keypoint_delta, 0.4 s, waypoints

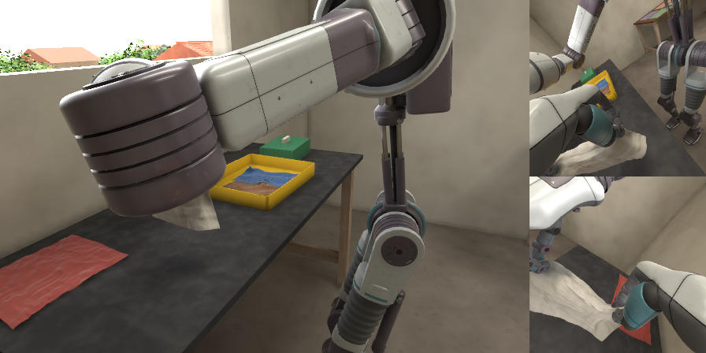R -330 312 933, 0 100 -1, -50 -1 -87, 0, tips 18 44 152, 26 61 154, 6 69 152. L -163 311 835, 1 100 0, -50 1 -87, 0, tips 26 -57 151, 30 -77 153, 5 -61 155. Base. Camera 565, -1 35 94, 100 3 0

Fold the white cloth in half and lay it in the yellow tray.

R520500561502500504498500497t506522493i503483494m500498499 L520500561498499497503499505t497484493i500507499m501508496 B500500500
